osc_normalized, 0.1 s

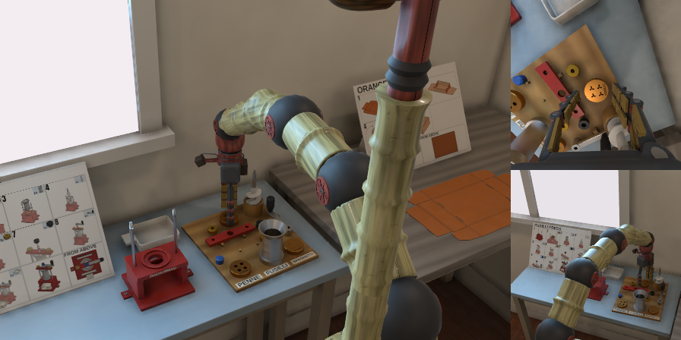R 761 -273 52, -1 0 -100, 79 -61 -1, 70. Camera -304 641 1118, 61 -57 -55, -67 -74 3

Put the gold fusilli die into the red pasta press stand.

[0.002, 0.000, -0.028, 0.000, 0.000, 0.000, -0.06]
